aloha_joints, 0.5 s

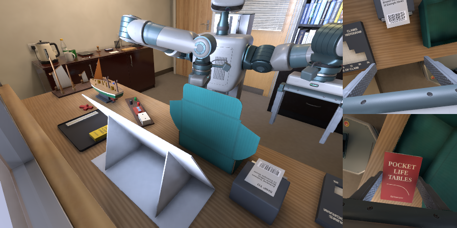R joints 110 4 -96 102 -71 83 -6, 479 97 124, 0 -1 -100, 98 19 -1, 90. L joints 139 70 -125 117 109 -94 31, 468 431 165, 0 0 -100, -20 -98 0, 128. Torso joints 518. Base. Camera 1050 365 492, -70 -49 -52, -57 82 -1
[2.433, 1.220, -2.181, 2.041, 1.899, -1.641, 0.541, 1.00, 1.923, 0.074, -1.668, 1.772, -1.236, 1.447, -0.105, 0.70, 0.518, 0.000, 0.000, 0.000]

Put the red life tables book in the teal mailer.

[2.433, 1.218, -2.179, 2.042, 1.901, -1.641, 0.543, 1.00, 1.912, -0.166, -1.708, 1.438, -1.209, 1.436, 0.115, 0.65, 0.517, 0.000, 0.000, 0.000]
